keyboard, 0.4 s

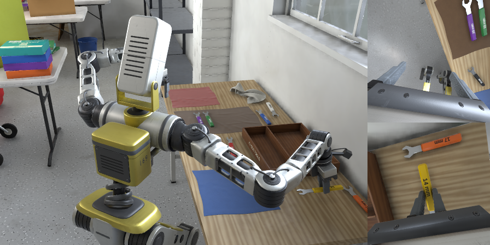R 496 808 1034, 25 97 4, 17 0 -99, 20. L -136 669 1576, 0 100 0, 88 0 -47, 110. Base. Camera 866, 0 47 89, 100 0 0

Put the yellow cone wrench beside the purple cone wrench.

R> a22 r36 w34 q5 j1 x19
